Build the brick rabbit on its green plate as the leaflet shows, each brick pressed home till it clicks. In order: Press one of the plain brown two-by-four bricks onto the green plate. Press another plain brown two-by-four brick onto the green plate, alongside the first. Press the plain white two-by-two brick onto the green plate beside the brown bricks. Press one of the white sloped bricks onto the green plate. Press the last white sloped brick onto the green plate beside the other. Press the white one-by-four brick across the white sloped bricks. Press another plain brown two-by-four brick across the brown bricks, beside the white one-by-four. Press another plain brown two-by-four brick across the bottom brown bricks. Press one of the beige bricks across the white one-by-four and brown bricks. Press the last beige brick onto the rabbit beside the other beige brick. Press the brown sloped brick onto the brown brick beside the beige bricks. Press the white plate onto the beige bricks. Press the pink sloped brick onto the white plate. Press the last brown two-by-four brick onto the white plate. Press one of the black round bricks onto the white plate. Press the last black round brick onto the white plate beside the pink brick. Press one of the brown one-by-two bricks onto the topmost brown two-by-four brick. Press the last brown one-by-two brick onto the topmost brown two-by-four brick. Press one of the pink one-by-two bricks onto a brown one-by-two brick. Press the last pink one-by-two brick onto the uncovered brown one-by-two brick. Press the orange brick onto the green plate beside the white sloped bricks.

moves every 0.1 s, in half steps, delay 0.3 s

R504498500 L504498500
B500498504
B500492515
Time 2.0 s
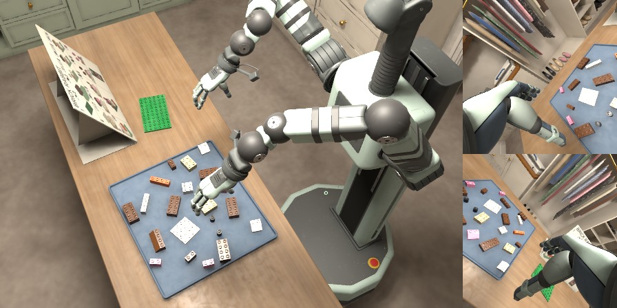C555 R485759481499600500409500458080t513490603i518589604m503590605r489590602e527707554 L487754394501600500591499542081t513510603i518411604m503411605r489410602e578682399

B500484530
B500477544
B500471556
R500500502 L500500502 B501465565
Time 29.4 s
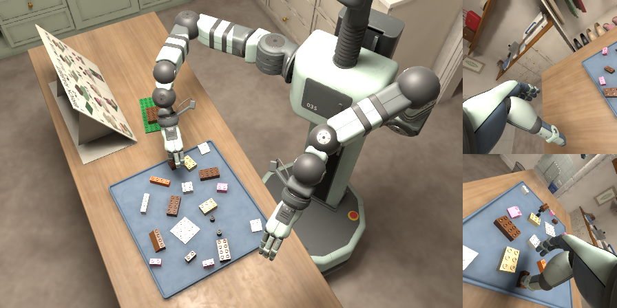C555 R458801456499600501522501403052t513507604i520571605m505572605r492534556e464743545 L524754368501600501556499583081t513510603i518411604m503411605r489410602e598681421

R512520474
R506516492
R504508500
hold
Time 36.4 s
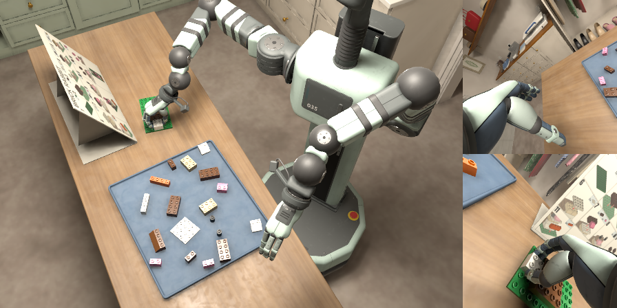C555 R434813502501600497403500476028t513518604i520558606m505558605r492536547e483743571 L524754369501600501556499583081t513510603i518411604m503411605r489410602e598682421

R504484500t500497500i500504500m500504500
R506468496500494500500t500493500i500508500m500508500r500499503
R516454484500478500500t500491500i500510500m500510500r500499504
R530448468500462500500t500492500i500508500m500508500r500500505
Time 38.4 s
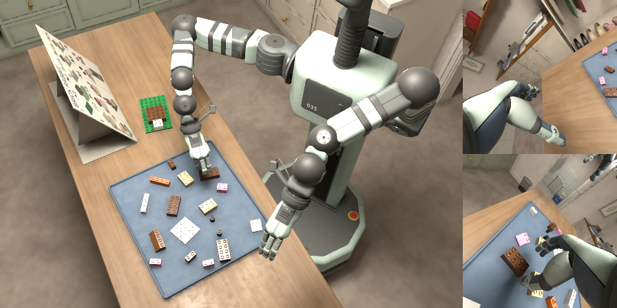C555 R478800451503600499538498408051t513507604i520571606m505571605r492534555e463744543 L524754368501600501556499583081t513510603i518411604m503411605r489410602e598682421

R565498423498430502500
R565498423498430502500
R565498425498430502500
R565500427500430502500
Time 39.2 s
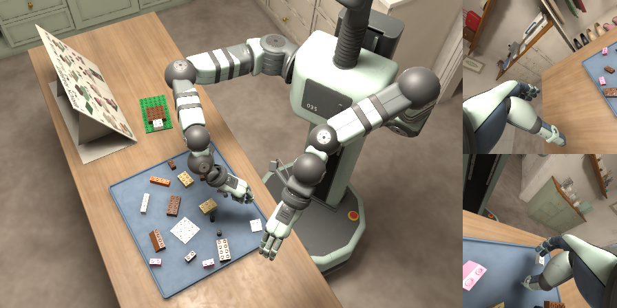C555 R505800420501600501599499485051t513507604i520571606m505571605r492534555e463738486 L524754368501600501556499583081t513510603i518411604m503411605r489410602e598681421

R526518470498476502500e559486443
R512522488500488500500e530492472
R504514500500496500500e512502488
Re504506494
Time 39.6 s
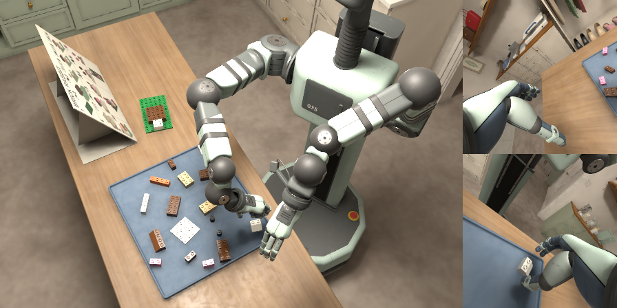C555 R515802408500600500598500519051t513507604i520571606m505571605r492534555e480732462 L524754368501600501556499583081t513510603i518411604m503411605r489410602e598681421

hold
hold
hold
hold
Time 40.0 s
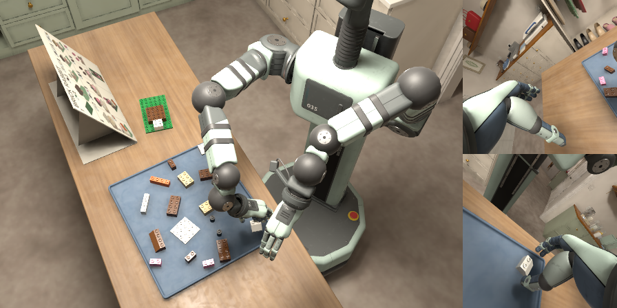C555 R516805407500600500597500522051t513507604i520571606m505571605r492534555e484731459 L524753368501600501556499583081t513510603i518411604m503411605r489410602e598681421

hold
R500500504
hold
hold
R500498502
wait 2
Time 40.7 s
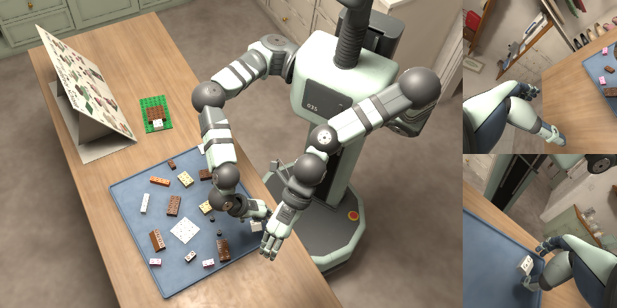C555 R516805407500600500597500522051t513507604i520571606m505571605r492534555e484731459 L524754368501600501556499583081t513510603i518411604m503411605r489410602e598681421

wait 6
R504506502t500505500i500497500m500497500
R508516502t500506500i500495500m500495500
R510526504500502500500t500506500e500508498
R510532504t500505500i500495500m500495500
R506528502t500504500i500495500m500495500
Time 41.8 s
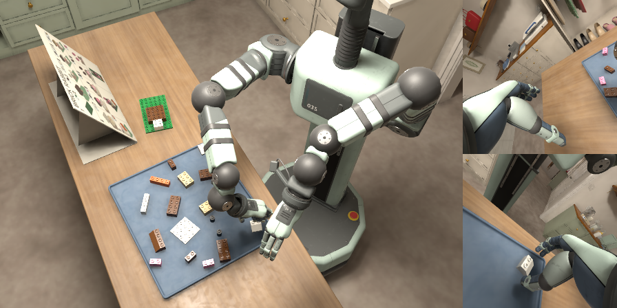C555 R516806407500600500598500522050t513508604i520570606m505571605r492534555e484731459 L524754368501600501556499583081t513510603i518411604m503411605r489410602e598681421

R504518502t500504500i500494500m500495500
R502508502t500504500i500494500m500495500
Ri500494500m500495500
Rt500504500i500494500m500495500
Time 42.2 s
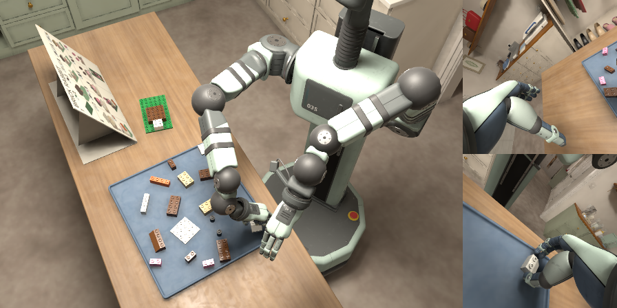C555 R517812407500600500598500521037t513514604i520564606m505564605r492534555e484734458 L524754368501600501556499583081t513510603i518411604m503411605r489410602e598681421

Rt500499500i500499500m500495500
Rt500508499i499495499m500497499r500500499
Rt501518496i499492497m500494497r500500497
R502496502t502526492i498488496m500491496
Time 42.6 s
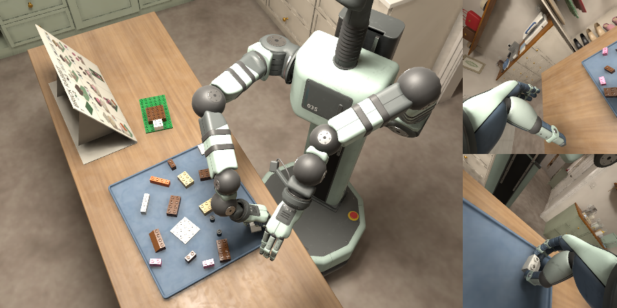C555 R517813407500600500598500521029t513517604i520558606m505559605r492534555e484735458 L524754368501600501556499583081t513510603i518411604m503411605r489410602e598681421

R502484502500502500500
R498470508500506500500i498487496m500489496r500500498
R480462530500520500500r500500498
R461464556500536500500r500500498
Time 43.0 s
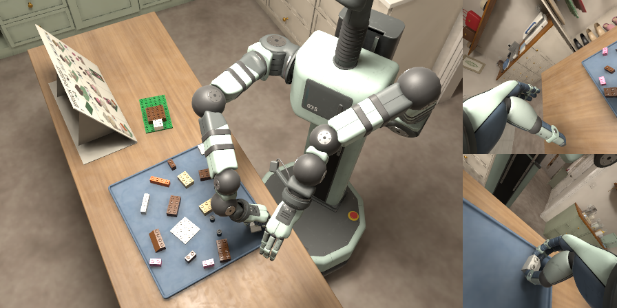C555 R517813407500600500598500521026t513518604i520557605m505558605r492534553e484734458 L524754368501600501556499583081t513510603i518411604m503411605r489410602e598681421

R441470579498554500500
R433480591500564498500r500500498
R431486595500570498500
R431490597500570500500
